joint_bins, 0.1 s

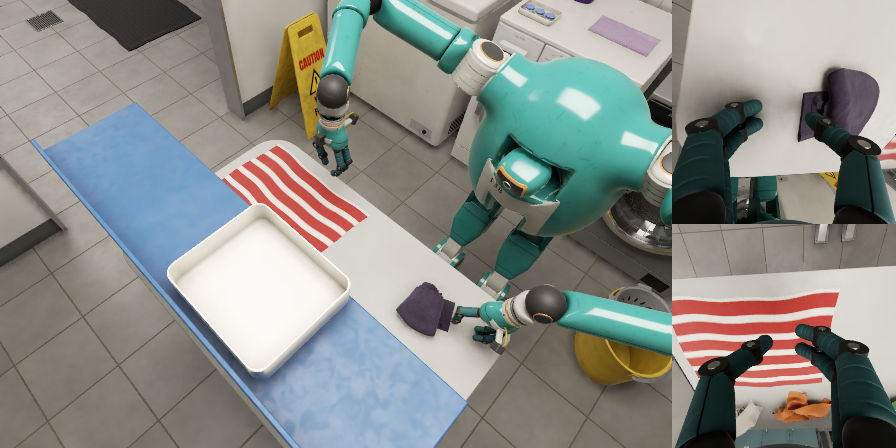R joints 112 101 -101 116 103 -77 -55, 393 -394 973, 0 0 -100, 1 100 0, 24, tips 0 -21 145, 12 20 147, -12 20 147. L joints 84 65 -81 116 -100 53 3, 447 113 849, 14 -34 -93, 35 -86 37, 47, tips 0 32 146, 12 -32 147, -12 -32 147. Torso joints 459. Base. Camera 929 111 1809, -41 -37 -83, -69 72 2

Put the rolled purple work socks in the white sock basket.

128 128 128 128 128 128 128 49 128 128 128 128 128 128 128 128 128 129 128 128 130 127 130 129 115 128 133 128 128 123 128 128 123 128 128 128 128 128
